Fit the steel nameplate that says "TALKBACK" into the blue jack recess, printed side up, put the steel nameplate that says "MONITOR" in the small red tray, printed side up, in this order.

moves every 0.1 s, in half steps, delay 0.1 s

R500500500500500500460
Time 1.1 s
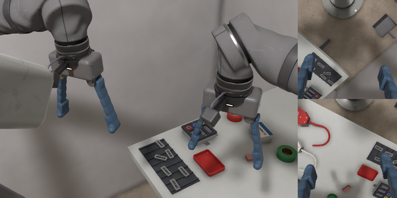C535 R533623366500600500411500545124e581564298 L459611384500600500411500545124e381562407

R497502503498504501460
R492504512498510501460
R484510524494518502460
R476516536493530505460
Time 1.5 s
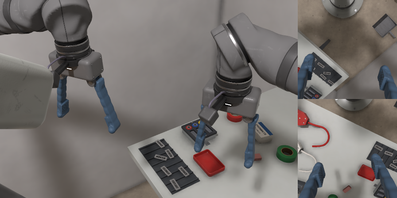C535 R532624367499600499413500549077e580564300 L459611384500600500411500545124e381562407

R470522547490538506473
R465526556489544509500
R462528561489548509500
R461528562489550511500
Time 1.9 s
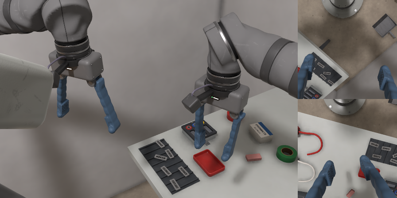C535 R528627374495600494424500565050e577567307 L459611384500600500411500545124e381562407

R461528562491550510500
R461528562492550512500
R461528564493550514500
R463528563493550514500
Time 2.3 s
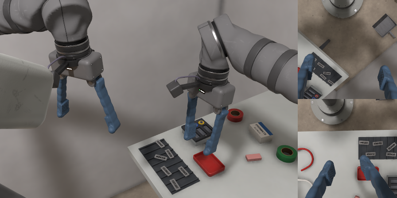C535 R522631384487599491444500583050e572571316 L459611384500600500411500545124e381562407

R463528563495550513500
R463528563495550513500
R463528563497550514500
R464528565498550516500
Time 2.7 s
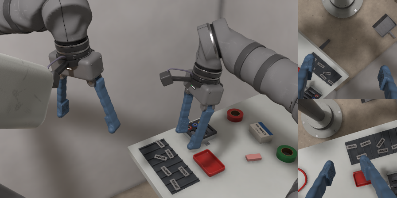C535 R516635394477597492469501595050e567578323 L459611384500600500411500545124e381562407

R463530563500550515500
R463530563500550515500
R465530562500550515500e481558517
R466532564502552516500
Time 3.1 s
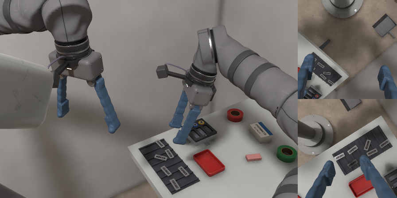C535 R511640404468595498495500600050e563585328 L459611384500600500411500545124e381562407

R466532564502552516500
R468532563504550516500
R467532561504550516500
R467534561506550515500
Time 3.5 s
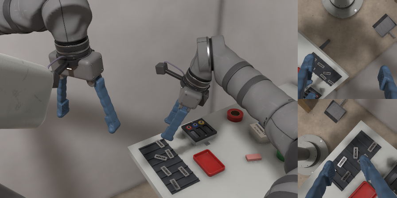C535 R505645414461592509523500597050e559594330 L459611384500600500411500545124e381562407

R469536561508550514500
R469536561508550514500
R470538558510550513500
R470538558510552513500
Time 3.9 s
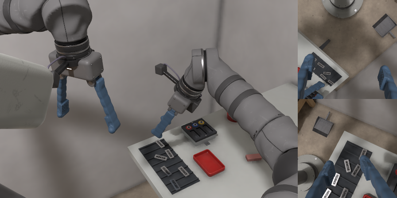C535 R501650424458588523548500588050e557602331 L459611384500600500411500545124e381562407

R472540557512552512500
R471542555512550512500
R476546551514550512500
R478548546513548510500e475566491
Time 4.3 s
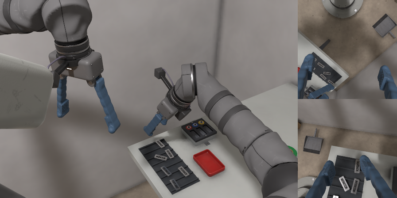C535 R496658434462583540573500569050e553613331 L459611384500600500411500545124e381562407

R483542537512542508500
R486534529509532507500
R491522519507522506500
hold
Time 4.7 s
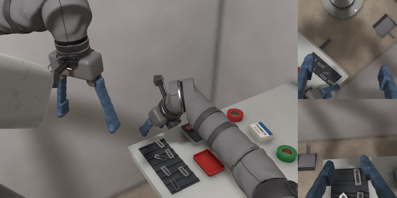C535 R494663439467580551584500554050e550620330 L459611384500600500411500545124e381562407

R497506503
hold
hold
hold
R508510499499500498471
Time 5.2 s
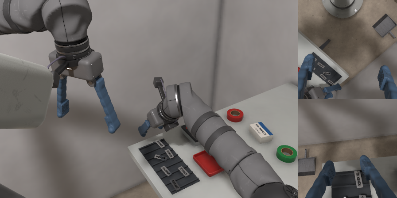C535 R493664440468579553586500551050e549622330 L459611384500600500411500545124e381562407

R516522496
R530540494500502500500
R537554491500504500500
R532560493
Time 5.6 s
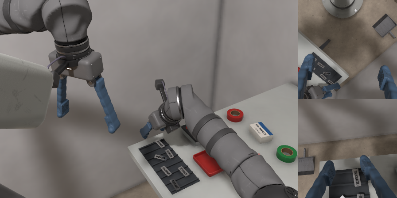C535 R496668439469579553586500551041e550624328 L459611384500600500411500545124e381562407

R521558493
R512546497
R506532498
R502518499
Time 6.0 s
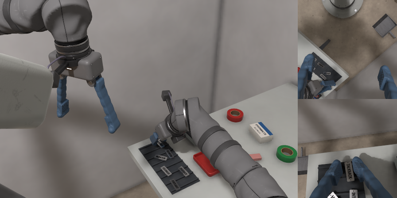C535 R499677438469579553587500550021e550628326 L459611384500600500411500545124e381562407

hold
R500504500
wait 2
R500502500500500500490
R500502500500500500490
R500502500500500500490
hold
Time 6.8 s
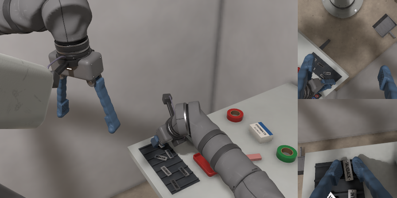C535 R499678438470579553587500550021e550629325 L459611384500600500411500545124e381562407

hold
hold
hold
hold
R500502500500500500496
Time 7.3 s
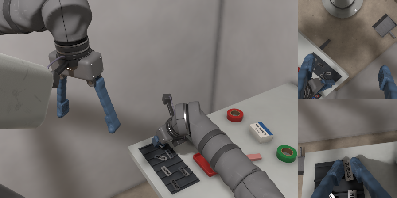C535 R500678438470579553587500550014e550629325 L459611384500600500411500545124e381562407

R500502500500500500509
hold
hold
hold
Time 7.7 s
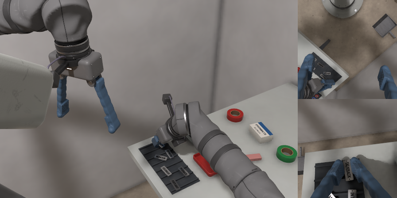C535 R500678438470579554587500550014e550629325 L459611384500600500411500545124e381562407

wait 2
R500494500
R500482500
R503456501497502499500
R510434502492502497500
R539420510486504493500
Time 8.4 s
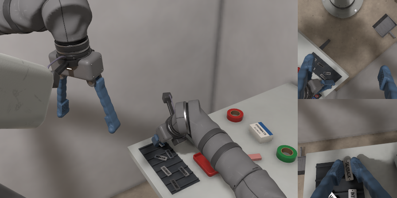C535 R500676438470579553587500549014e550627326 L459611384500600500411500545124e381562407

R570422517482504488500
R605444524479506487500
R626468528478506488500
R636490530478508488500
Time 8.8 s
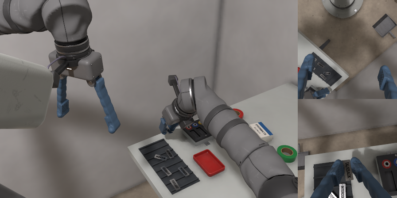C535 R508664440475584547588499547014e552616330 L459611384500600500411500545124e381562407

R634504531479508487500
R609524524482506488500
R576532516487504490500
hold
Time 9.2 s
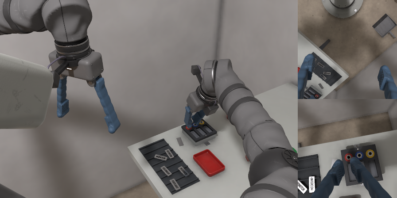C535 R529664444482591538590500544013e547606337 L459611384500600500411500545124e381562407

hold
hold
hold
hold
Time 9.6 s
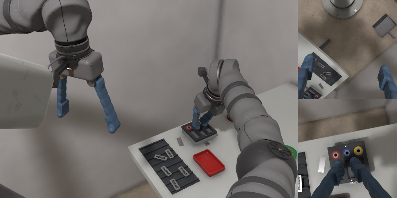C535 R534667445484592535590499544013e544605339 L459611384500600500411500545124e381562407

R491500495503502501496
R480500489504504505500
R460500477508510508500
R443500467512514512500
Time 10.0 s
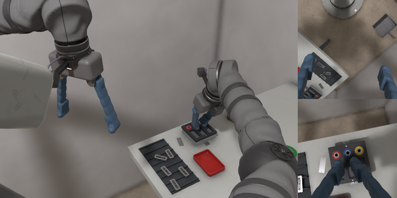C535 R533667445484592536590499543012e545606338 L459611384500600500411500545124e381562407

R426502457515518515500
R422510452518520518500
R430528457518520518500
R448550468516518517500
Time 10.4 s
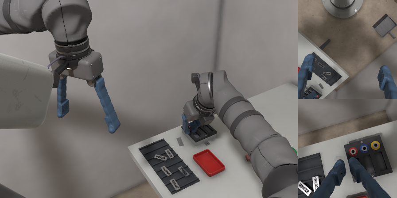C535 R523668439482588544594502534007e555613329 L459611384500600500411500545124e381562407

R468558481510512513500
R485554491506506508500
R495538498
R499526498
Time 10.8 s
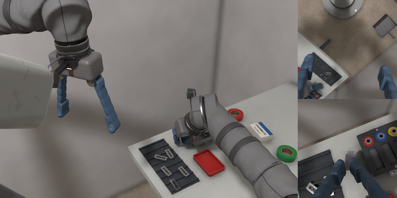C535 R516676435480583552596507527007e557623323 L459611384500600500411500545124e381562407

R500514500
hold
hold
hold
